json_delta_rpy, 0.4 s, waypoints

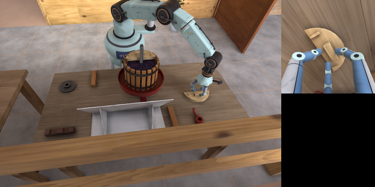R 449 462 50, -1 1 -100, 54 -84 -1, 42, tips 0 -28 147, 25 15 147, -25 15 147. Base. Camera 1071 -3 809, -64 8 -76, 11 99 2

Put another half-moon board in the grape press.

{"arm": {"position": {"x": 1.7, "y": -0.6, "z": -19.4}, "rotation": {"roll": -0.3, "pitch": -0.3, "yaw": -0.1}, "grip": 0.18, "thumb": {"thumb_x": 0.0, "thumb_y": 7.8, "thumb_z": -2.4}, "index": {"index_x": -9.0, "index_y": -5.6, "index_z": -2.9}, "middle": {"middle_x": 9.1, "middle_y": -5.6, "middle_z": -3.0}}, "base": {"forward": 0.1, "left": -0.1, "turn_left": 0.0}}
